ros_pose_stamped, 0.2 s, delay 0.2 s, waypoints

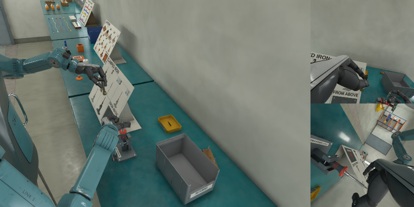R 493 8 188, 89 37 -25, -40 92 -6, 39, tips 15 10 115, 15 84 116, 6 43 74. L 467 155 296, 21 -79 -57, -97 -26 0, 0, tips 15 -37 125, 16 -57 125, 7 -44 68. Base. Camera 211 -697 788, 44 70 -56, 86 -51 5
right_pose: {position: {x: 0.4932, y: 0.0082, z: 0.1880}, orientation: {x: -0.178, y: 0.770, z: 0.102, w: 0.604}}
right_gripper: {position: 0.0393}
right_thumb: {thumb_x: 0.0151, thumb_y: 0.0095, thumb_z: 0.1153}
right_index: {index_x: 0.0151, index_y: 0.0844, index_z: 0.1163}
right_middle: {middle_x: 0.0064, middle_y: 0.0433, middle_z: 0.0737}
left_pose: {position: {x: 0.4669, y: 0.1553, z: 0.2957}, orientation: {x: 0.704, y: -0.540, z: 0.366, w: 0.281}}
left_gripper: {position: 0.0000}
left_thumb: {thumb_x: 0.0151, thumb_y: -0.0371, thumb_z: 0.1250}
left_index: {index_x: 0.0160, index_y: -0.0567, index_z: 0.1254}
left_middle: {middle_x: 0.0066, middle_y: -0.0436, middle_z: 0.0676}
base: {forward: 0.0000, left: 0.0000, turn_left: 0.000}

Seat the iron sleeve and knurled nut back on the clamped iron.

right_pose: {position: {x: 0.4567, y: -0.0068, z: 0.1888}, orientation: {x: -0.178, y: 0.770, z: 0.101, w: 0.604}}
right_gripper: {position: 0.0389}
right_thumb: {thumb_x: 0.0146, thumb_y: 0.0094, thumb_z: 0.1153}
right_index: {index_x: 0.0150, index_y: 0.0838, index_z: 0.1159}
right_middle: {middle_x: 0.0064, middle_y: 0.0431, middle_z: 0.0732}
left_pose: {position: {x: 0.4671, y: 0.1549, z: 0.2959}, orientation: {x: 0.701, y: -0.544, z: 0.364, w: 0.283}}
left_gripper: {position: 0.0005}
left_thumb: {thumb_x: 0.0160, thumb_y: -0.0433, thumb_z: 0.1234}
left_index: {index_x: 0.0162, index_y: -0.0518, index_z: 0.1240}
left_middle: {middle_x: 0.0065, middle_y: -0.0435, middle_z: 0.0683}
base: {forward: -0.0004, left: 0.0001, turn_left: 0.001}
